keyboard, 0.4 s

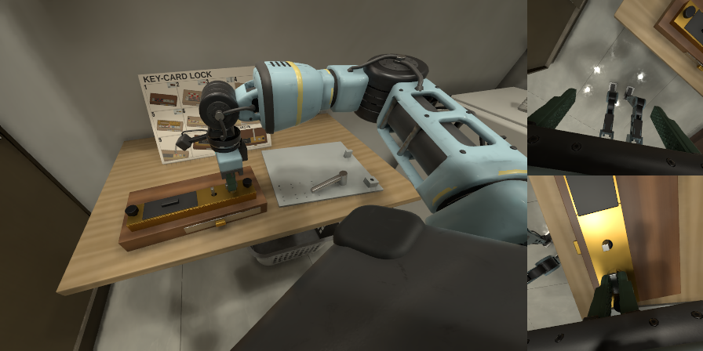R -85 354 347, -2 100 1, -33 -1 94, 11. L -292 166 22, 0 100 0, 76 0 65, 110. Base. Head -40 43. Camera 450, 0 68 73, 100 0 0

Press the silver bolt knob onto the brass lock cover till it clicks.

R> d1 r4 x11
